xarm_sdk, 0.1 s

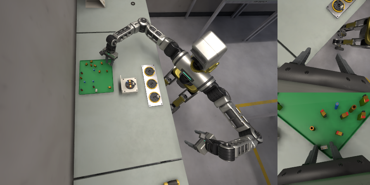R 440 -491 30, 29 10 -95, 33 -95 0, 39. L 379 306 177, 0 -42 -91, -100 -1 0, 84. Base. Camera 700 60 953, -29 -21 -93, -77 63 10
right.set_servo_cartesian([440.3, -491.2, 29.6, -179.8, -18.2, 18.9])
right.set_gripper_position(299)
left.set_servo_cartesian([378.9, 305.9, 177.2, -180.0, -24.8, -89.7])
left.set_gripper_position(648)
base.move(0.0, 0.0, 0.0)

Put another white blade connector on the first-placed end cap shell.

right.set_servo_cartesian([440.1, -491.3, 29.7, -179.7, -18.3, 19.0])
right.set_gripper_position(0)
base.move(0.1, -0.1, 0.0)
